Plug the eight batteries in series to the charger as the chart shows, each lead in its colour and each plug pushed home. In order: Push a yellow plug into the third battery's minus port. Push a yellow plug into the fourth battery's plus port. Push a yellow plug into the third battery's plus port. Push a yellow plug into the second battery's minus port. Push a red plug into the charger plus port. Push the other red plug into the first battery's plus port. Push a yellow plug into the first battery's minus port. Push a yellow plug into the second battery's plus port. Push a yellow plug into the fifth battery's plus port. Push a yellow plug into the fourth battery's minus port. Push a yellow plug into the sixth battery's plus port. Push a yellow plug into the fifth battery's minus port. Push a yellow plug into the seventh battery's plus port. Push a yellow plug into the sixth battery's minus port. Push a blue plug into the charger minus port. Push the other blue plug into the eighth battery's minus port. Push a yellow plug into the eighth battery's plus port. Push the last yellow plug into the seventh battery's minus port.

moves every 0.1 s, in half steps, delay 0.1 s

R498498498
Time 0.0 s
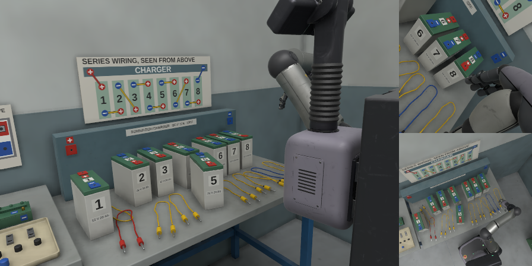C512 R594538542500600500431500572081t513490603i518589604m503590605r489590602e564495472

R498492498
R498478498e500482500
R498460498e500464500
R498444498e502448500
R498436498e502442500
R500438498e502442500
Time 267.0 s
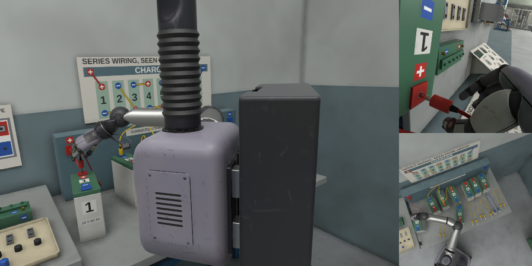C512 R396565481446571545436500423017t513519604i513560605m506537562r492534555e506535475

R498496500490498490500t500504500i500495500
R498496500491498488500t500504500i500495500
R498498498491500488500t500504500i500495500
R498500500492500490500i500495500
R498504498t500503500i501495500
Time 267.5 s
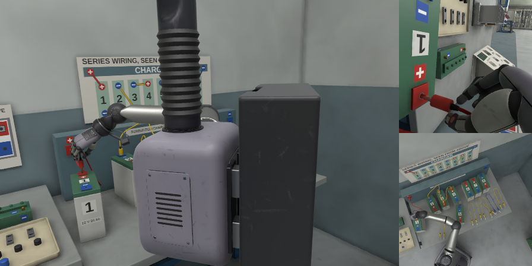C512 R395565481452578540436500423007t513525604i513552606m506537562r492534555e503534476

R500510498497500495500t500504500i501495500
R500516498
R500524498t500504500i500499500
R500534498t500503499i500495498
R500538498t501506498i501491497m500500498r500500498
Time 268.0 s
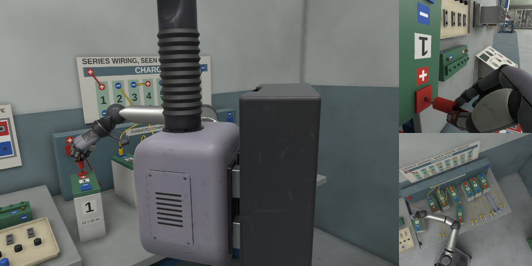C512 R395567481454580538436500423003t511528605i513550606m506537562r492534555e502534476

R500536498500500500500t504506498m500500497
R502532498t506507498i502490497r500500497
R500532500t508509498i502489496m500500497
R500530502t510510498i502488496m500500497r500500498
Rt511511497r500500498
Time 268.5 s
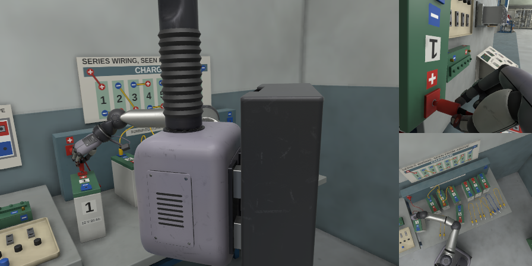C512 R396570481453579539436499423003t507528603i513549606m506537558r492534552e502535476

hold
Rt511511497m500500497r500500498
R500512500
Rr500500498
Rm500501498r500501498
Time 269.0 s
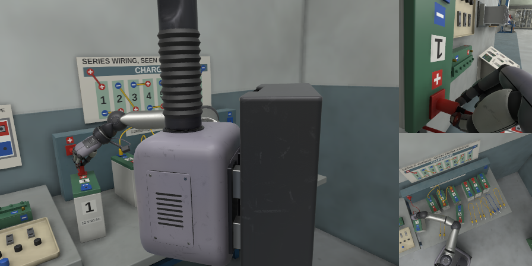C512 R396572481453579539436500423002t508528603i513549606m506537555r492534550e502535476

R500508500t507507499i501492497m500500499r500500499
R500496498t501502500i500498500m500500501r500500501
R505478495t500499500i500501500
R515446487t500497500i500502500
R534428477494502499500t500496500i500503499
R565444466475506492500t501492500i499509499m500500501r500500501
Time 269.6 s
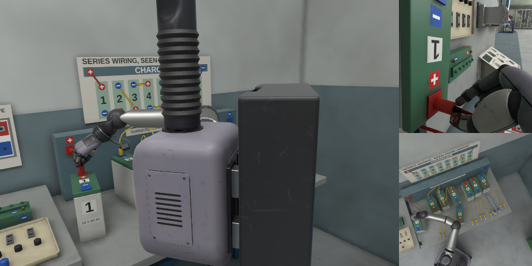C512 R396569480454580538436500423004t508528604i513550606m506537555r492534550e503534476

R592482464454512487500t503485501i500516500m500501503r500500503
R613526464431514486500t504488501i500514500r500500504
R623558466417514487500i500508500m499500505r500500504
R627576463409512485500r500500503
R628582459410512482500t501499500m500499504
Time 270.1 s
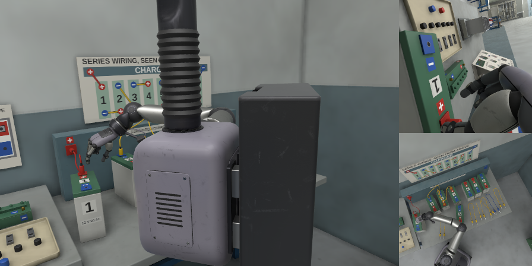C512 R414567473461591514430481431027t511513605i513566606m506538558r492534553e518537473

R626584453416510473500m500499502e580514465
R625586448424512462500
R622586444434514446500
R620588441445516434500
R615592438453520426500
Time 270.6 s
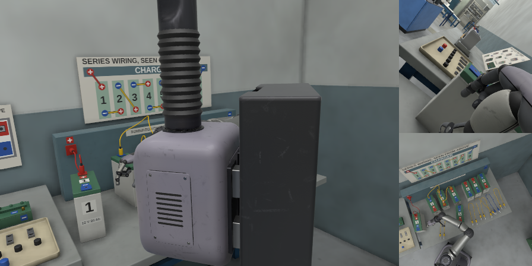C512 R440584463479591464419464454027t512512605i513566606m505536562r492534555e534540466

R604596442462522426500
R580604455473520438500
R555604467484514455500
R529590482494508474500
R514566491
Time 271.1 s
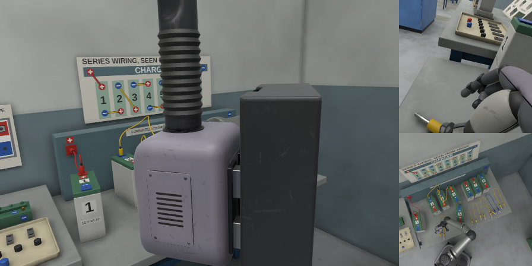C512 R460604452512581442404495472027t512512605i513566606m505536562r492534555e538538464

R505538497
R500518498500500498500
R500506498
hold
hold
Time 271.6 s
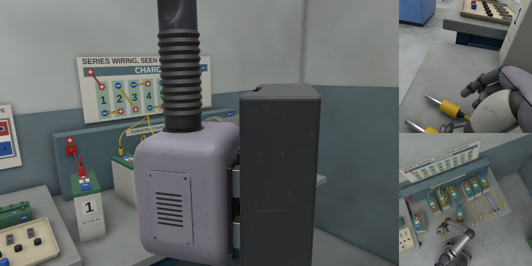C512 R462612451516579441404500474027t512512605i513566606m505536562r492534555e536539465

hold
hold
hold
R496500499
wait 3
R492514488500504500500t500502500i500498500
R488528479502508500500t500505500i500495500
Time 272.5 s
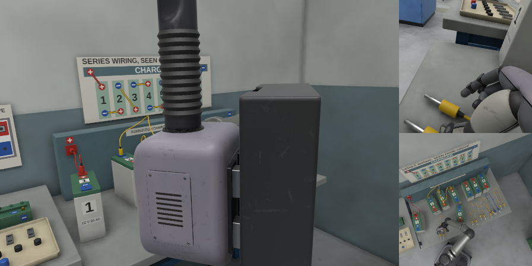C512 R462612451516579441404500474027t512512605i513566606m505536562r492534555e535539466

R490532479i500495500
R492528488t500505500i500494500
R497518493500502500500t500504500i500494500
Rt500504500i500494500
Rt500504500i500494500
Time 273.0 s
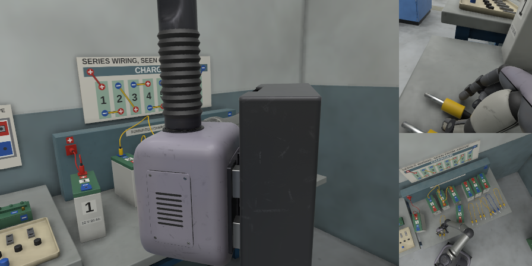C512 R460618448514580441403500477018t512518605i513560606m505536562r492534555e533539467

Rt500505500i500494500
Rt499505500i500494500
Rt499505500i500494500
Rt499505500i501493500
Rt499506500i501493500
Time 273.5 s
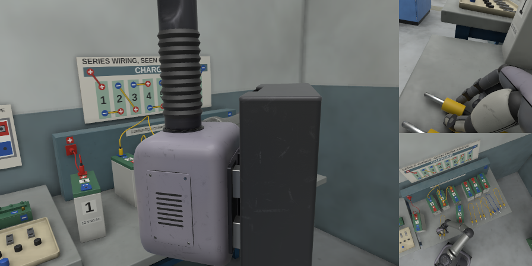C512 R460618448514580441403500477008t513523605i513551606m505536562r492534555e533539467

R498498500t500505498i501494498
R498494498t500513496i502487495m500500499r500500499
R499484496t501521492i504479490m500500497r500500497
R499466494t501517494i503484493
R498438491503498503500t501511497i502490496m500500497
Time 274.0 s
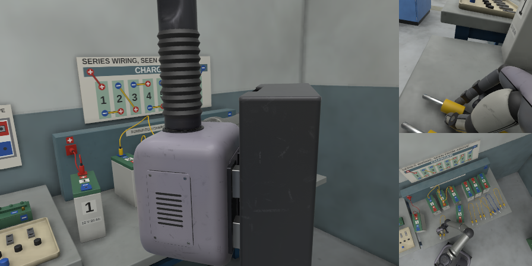C512 R460617448514580441403500477005t513525605i513548606m505536561r492534554e533539467

R491410488509492506500m500500497r500500498
R474390486521480515500r500500498
R458382488535466526500t502513496i502487495m500500497r500500498
R442394493545450537500t502515495i502485494r500500498
R433408495549436544500t502513496i502487495m500500498r500500498
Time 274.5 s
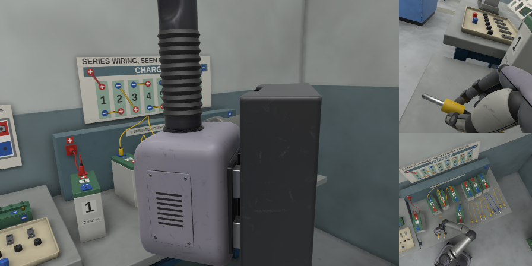C512 R457601447513586450405495468005t513525604i514548606m505537557r492534551e539537463

R429422498551428548500t502511497i502490496m500500498r500501498
R426430500550428552500m500500498r500501498
R425434497547434556500t502513496i502487495m500501498
R427434498544442559500t501515495i502485494r500501499
R427436496544458561500t501517494i502483493
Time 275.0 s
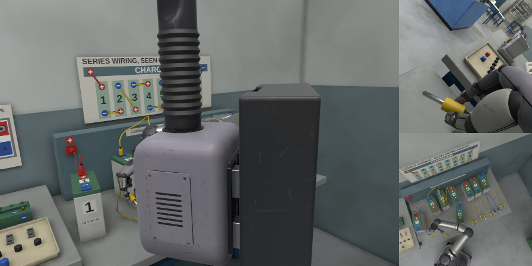C512 R443585448496599485433486427005t514525604i514549606m505537554r492535548e531538468

R430438492544472561500t502519493i503481491
R433438487544488561500t502521492i504479490
R436440483544498561500t502522492i504478490
R439442480546506560500
R439444478548508558500
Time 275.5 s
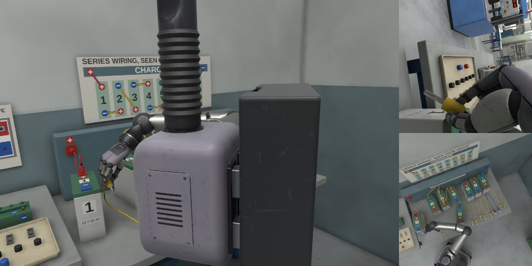C512 R427572447456589511455488411005t514526604i513548605m505538553r492536547e528539469

R440454486545506553500
R441466499539502544500
R450486513526498529500
R460500522515498516500t502519493i503481491
R475504519t501512496i501487495m500500499r500501499
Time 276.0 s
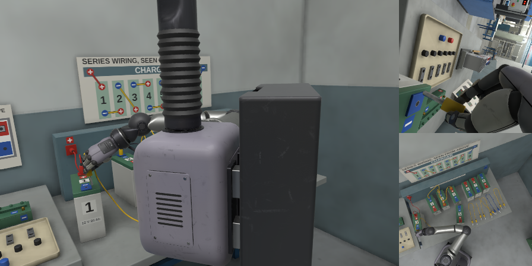C512 R415563447431563535454499411005t514526604i514548606m505538553r492536547e526538471

Rt500510497i501490496
Rt500510497
R498500500
hold
hold
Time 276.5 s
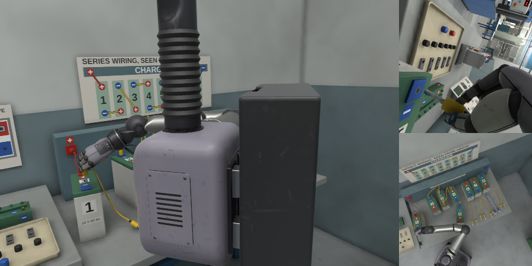C512 R412564449429560536455500411005t514525604i513549605m505538552r492537546e524538471

hold
hold
hold
hold
hold
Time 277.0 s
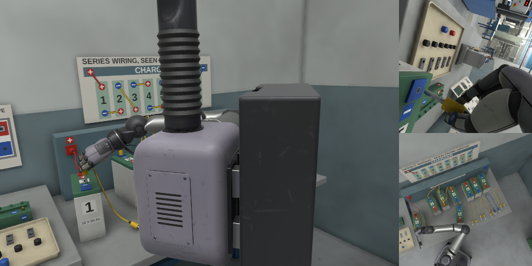C512 R412564449429560536455500411005t514525604i513549605m505538552r492537546e524538471

hold
hold
hold
R498502498508500512500
R498506498512500521500
R499510496512500521500
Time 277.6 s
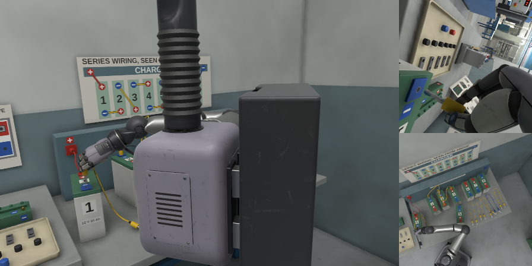C512 R411564450427558537455500411005t514525604i513549605m505538552r492537546e524538471

R499512494509498516500
R499514496
R499516496
R500514498
hold
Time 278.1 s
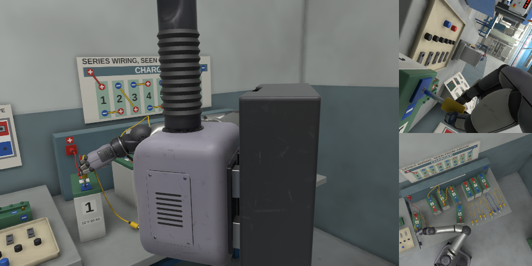C512 R411567449422549539455500411005t514525604i513549605m505538552r492537546e526539470

hold
R498500498
hold
hold
hold
